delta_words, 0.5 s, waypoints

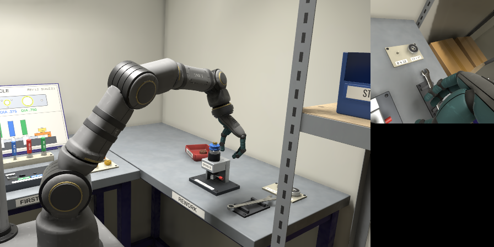R 149 322 974, -17 97 19, 82 25 -51, 30, tips 13 17 105, 20 58 106, 5 60 105. Base. Camera 466, 1 24 97, 100 -4 0

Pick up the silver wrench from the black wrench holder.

R right 34 down 55 near 63 tipaway 8 cw 18 tipleft 11 close 17t500510500i500493500m500493500 B500500500
